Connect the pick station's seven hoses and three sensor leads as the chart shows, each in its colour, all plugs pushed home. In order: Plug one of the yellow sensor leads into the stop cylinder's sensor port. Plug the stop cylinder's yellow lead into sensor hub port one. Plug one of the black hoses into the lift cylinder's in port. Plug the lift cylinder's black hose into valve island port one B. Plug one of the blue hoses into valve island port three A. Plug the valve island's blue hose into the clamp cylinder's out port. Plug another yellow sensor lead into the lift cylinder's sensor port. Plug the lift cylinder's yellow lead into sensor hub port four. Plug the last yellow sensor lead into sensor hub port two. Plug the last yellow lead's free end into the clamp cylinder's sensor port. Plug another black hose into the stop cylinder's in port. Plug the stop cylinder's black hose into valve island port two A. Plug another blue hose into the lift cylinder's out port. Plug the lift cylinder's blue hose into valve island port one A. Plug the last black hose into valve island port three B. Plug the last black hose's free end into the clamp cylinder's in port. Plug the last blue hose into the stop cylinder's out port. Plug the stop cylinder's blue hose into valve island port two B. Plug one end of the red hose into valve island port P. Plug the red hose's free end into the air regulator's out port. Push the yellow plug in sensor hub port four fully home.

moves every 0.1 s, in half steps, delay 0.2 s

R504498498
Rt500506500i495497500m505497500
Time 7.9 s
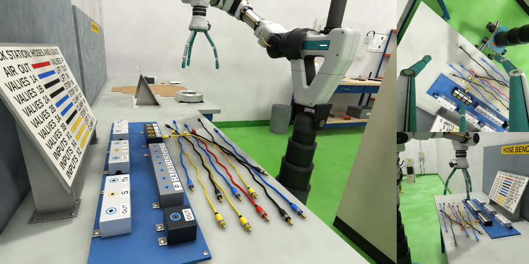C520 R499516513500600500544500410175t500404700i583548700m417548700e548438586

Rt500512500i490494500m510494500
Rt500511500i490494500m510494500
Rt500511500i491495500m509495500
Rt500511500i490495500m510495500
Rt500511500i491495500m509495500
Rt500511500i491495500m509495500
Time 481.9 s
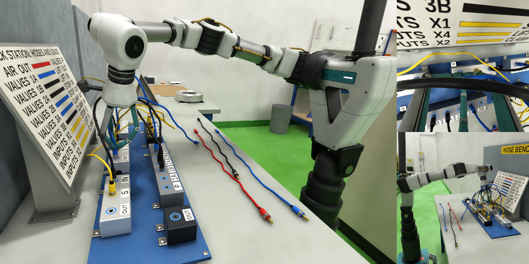C520 R445568392479595521532486594002t500492697i506504698m495505698e507489452

R500534508
R498534508
R498528506
hold
hold
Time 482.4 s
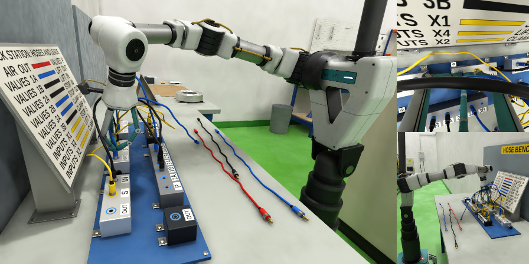C520 R445569392479595521532486594002t500492696i506504698m495506698e507490452

hold
hold
R500516506i457474471m543472471
R500506506506500500500t500524490i468480481m531479481
R502502504516500509500t500504498i492494495m507493495
R504500500523500519500t500494503i506502501m493501501
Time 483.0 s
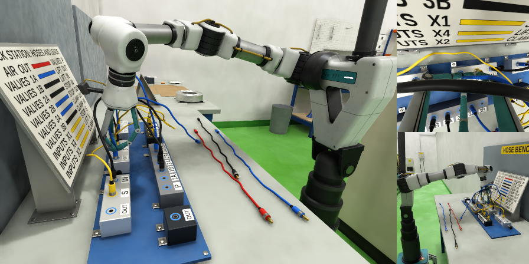C520 R445569392479595521532486594002t500492696i506504698m495506698e507490452

R508500496523506527500t500491503i510505501m489504502
R510498497514514529500t500490504i511505502m488505503
R510498495506522534500t500492502i509505501m493503501
R513492491504528540500t500498500m499500500
R515492487504534544500t500502500m502499500
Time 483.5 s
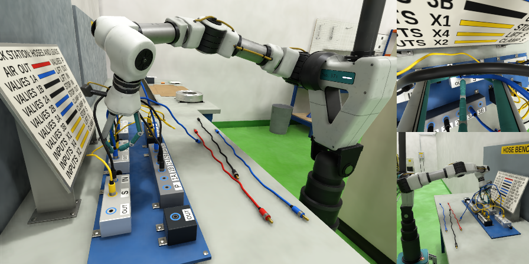C520 R445569392469590532536480591021t500482700i514508699m485509699e509488447

R515492485506538546500t500503499
R513496485508540546500i500499501e526504421
R513492483512538547500i499499501e531512412
R521482475512532539500i497498500e535512410
R534472468510524531500
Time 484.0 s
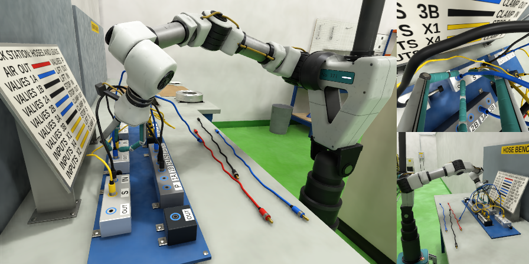C520 R446567391453577544560492579024t500483699i519511700m485508700e512485439

R548462465511514521500i498499499
R564464467509506515500
R572470470511500511500i499500500
R574474470509496511500
R572474464508494506500
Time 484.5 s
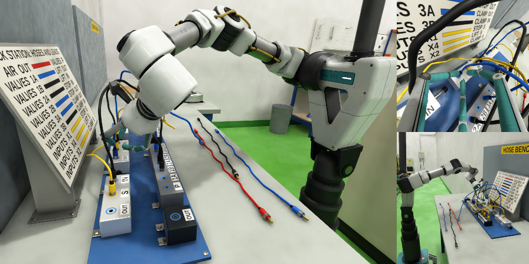C520 R452561386447563557573500568022t500483699i516509700m485508700e518484424

R570474458504494504500
R567476454502494502500
R563476453502494500500
R556478457502494500500
R548480463500494500500
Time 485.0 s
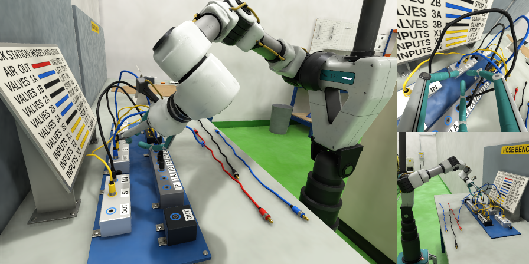C520 R464557380442558558571500571022t500483699i515509700m485508700e524480418

R540486470
R529488480
R519492487500498500500
hold
hold
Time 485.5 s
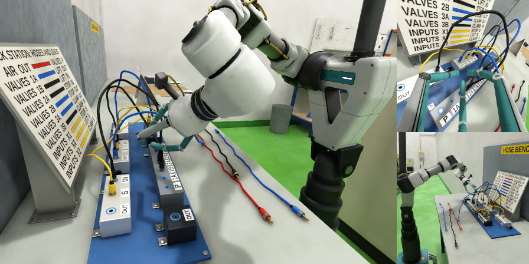C520 R474553372440557556568500573022t500483699i515509700m485508700e528478414

hold
hold
R523490483494498494500t500499501i501500500m499501500
R546482466489494485500
R577470444479490475500t500499500
R600462433474484467500
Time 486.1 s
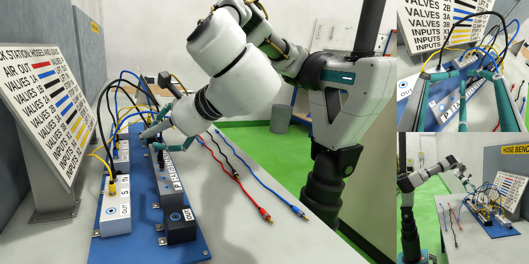C520 R475552370440558555567500574022t500482699i515509700m485509700e528478414

R613460440468478456500
R618462458465470448500
R615468484463462442500
R610474508465456440500
R600486541475446447500
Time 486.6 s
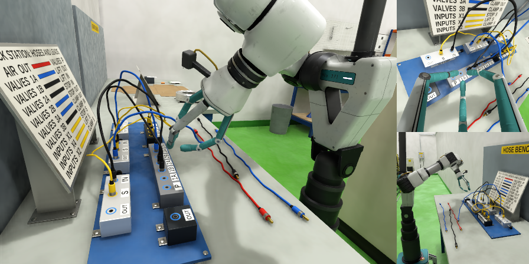C520 R492548359448576539560499580024t500482699i516509700m484509700e527472419

R590498573482438455500
R581508600490428463500
R574514616496424470500
R569518624499422474500
R565520624503420476500e468542641
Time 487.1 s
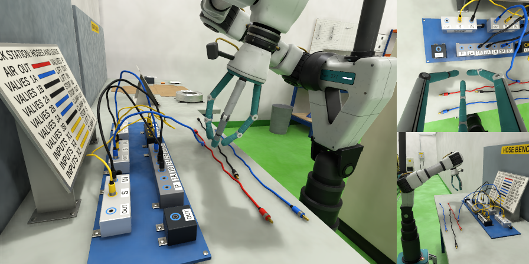C520 R515546363474596506523500597024t500481699i516509700m484509700e515472446

R555522625505420478500
R541524624507418482500
R521526627505418488500
R503526628504418494500
R491526630502418496500
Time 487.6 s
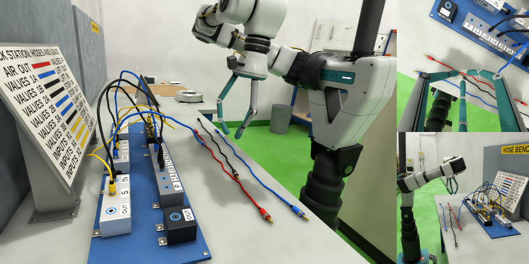C520 R528551388489599496468500595024t500481699i516509700m484509700e509480475

R485524631502418498500
R483526631502418500500e545560661
R481526631502418500500e560556657
R473534633502420502500e576558658
R459540632500422502500e592562659
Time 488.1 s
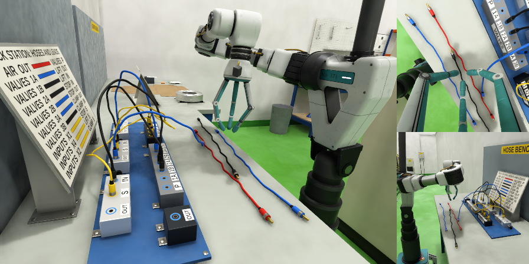C520 R527556414495600492422501563024t500481699i516509700m484509700e512493505

R443550629498430502500e602564650
R431556622496440502500e607560634
R432562603494452502500e595548601
R440564579496462502500
R455558548498474500500
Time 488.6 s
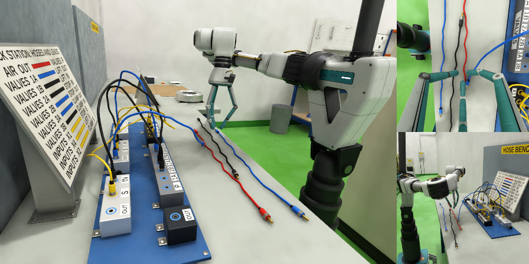C520 R519565440498599489401500516024t500481699i516509700m484509700e530504535

R471550520500484502500
R484532505500492502500
hold
hold
R502500498500500500500
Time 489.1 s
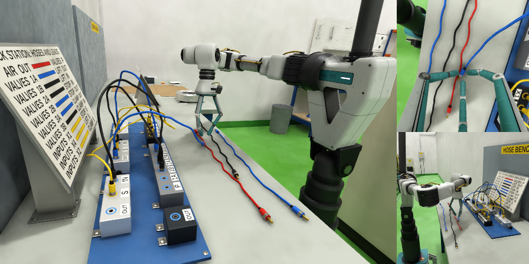C520 R510576450501599486400500498024t500481699i516509700m484509700e539510544

hold
hold
R504500508486500499500
R505504520468498498500
R506510534450498497500
R506514542440496497500
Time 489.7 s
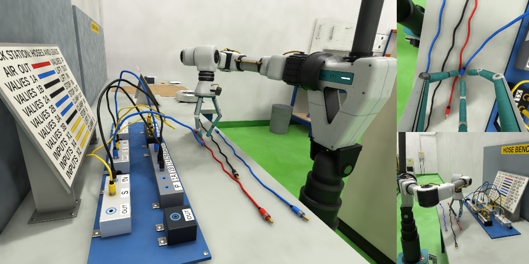C520 R509577450501599485400500497024t500481699i516509700m484509700e539510544

R504518546434498496500
R500520544436498499500
R498526534452500499500
R497530520
R500528506
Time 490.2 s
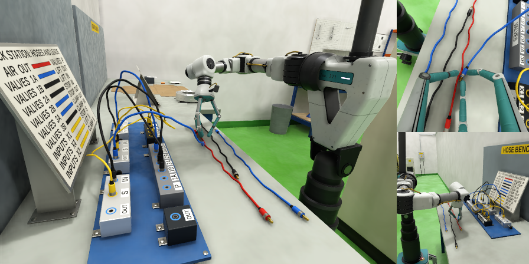C520 R511580456504586449400502494024t500481699i516509700m484509700e566513559

R502522500
R512512497
R522504497
R530500500
R532498500
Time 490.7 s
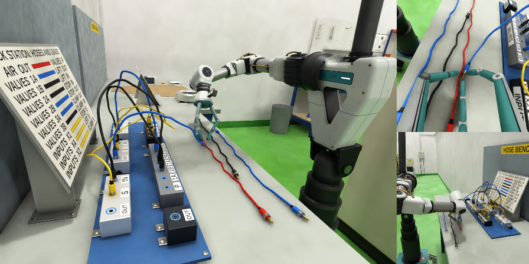C520 R510584458504579439400500495024t500481699i516509700m484509700e573513561

R532498502
R530496500
R522488499
R512478499
R498466492510500501500
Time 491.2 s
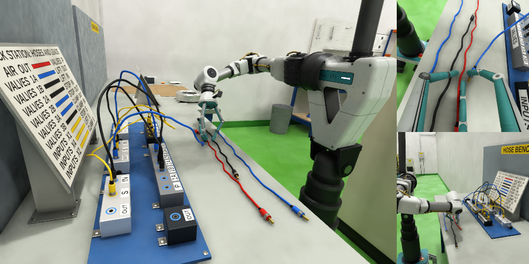C520 R516585458503579439400500495024t500481699i516509700m484509700e577512563

R491462483522500501500
R484468471540498502500
R480480463554500503500
R476488457564500503500e338506429
R474490457568502506500
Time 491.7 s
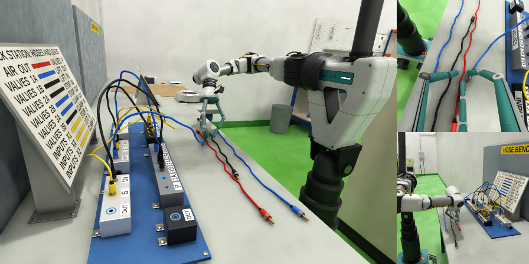C520 R516580457503583444400500495024t500481699i516509700m484509700e572512561

R476492461564500507500
R480492467556500507500
R487494473542500504500
R491496479530500504500
R497498488518500503500
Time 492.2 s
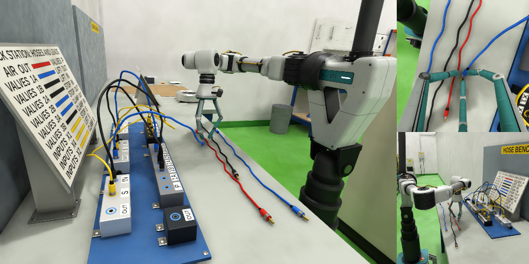C520 R511580452502599486400501494024t500481699i516509700m484509700e540512545

R500498494510500503500
hold
hold
hold
R502502502492500500500t500498500i501501500m498501500
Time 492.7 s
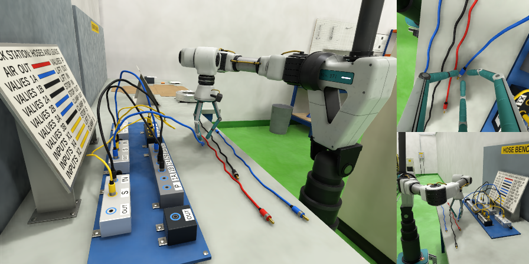C520 R509579450500600500400500495024t500481699i516509700m484509700e530511536

R502510504484502499500
R502518506478502497500t500499500
R504524506476502499500
R502524504
R502524502490500499500
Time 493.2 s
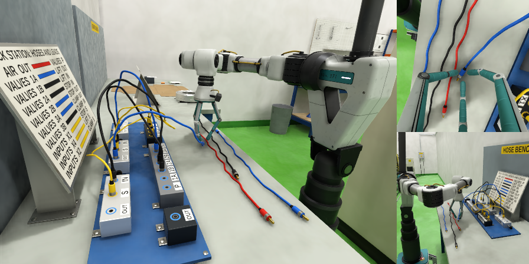C520 R509581450501600494400500495027t500480699i517510700m482510700e534512540

R502518500
R502516498
hold
hold
hold
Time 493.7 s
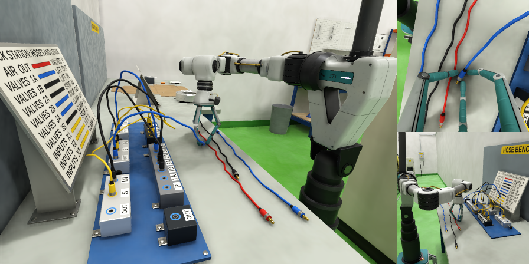C520 R509586451501599486400501495027t500480699i517510700m482510700e539514544

hold
Rt500504500i496498500m504498500
Rt500505500i495497500m505497500
Rt500505500i495497500
Rt500501500i499499500m504497500
Rm501499500
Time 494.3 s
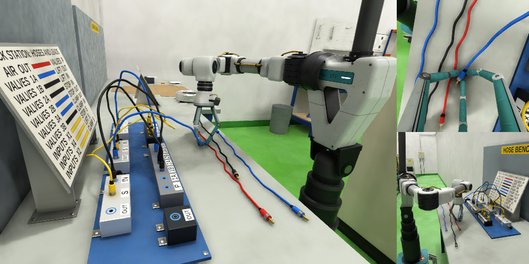C520 R509586451501599486400501496020t500483700i514508700m486509700e539514544

Rt500506498i492495497m507496497
Rt500513495i484490493m513492494
Rt500518493i479487490m519488491
Rt500518494i487488494m513488494
R502494498t500518494i491487495m509488495
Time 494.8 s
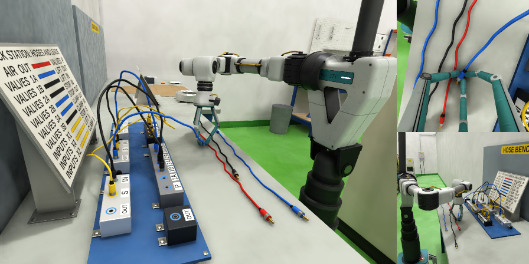C520 R509586451501599486400501495011t500485699i507507698m493507698e539514544

R502490498t500516494m508487495
R502482498i492486494
R502474500496500500500
R502462502486500501500i492486495m507486495
R502452506474500499500
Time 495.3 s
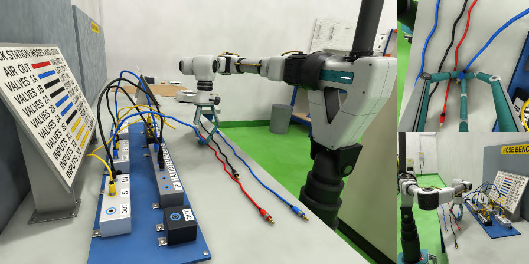C520 R509585451501599486400501496007t500485699i505506697m495506697e539514544

R504446508466500498500t500518494i494486496m507487496
R502450508468500498500
R502464506476500499500m506487496
hold
Ri495486496m504486496
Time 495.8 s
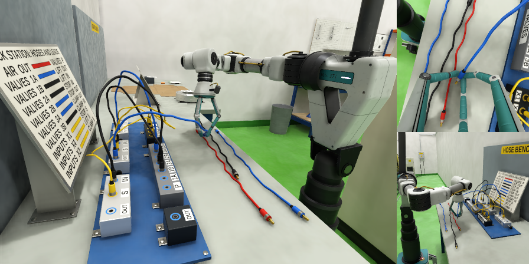C520 R509577451502596471400501495007t500484699i505505698m495505697e548513550

hold
hold
hold
R511482475500514500500t500527489i493483494m507483494
R523464449502528500500t500534485i485479489m514479490
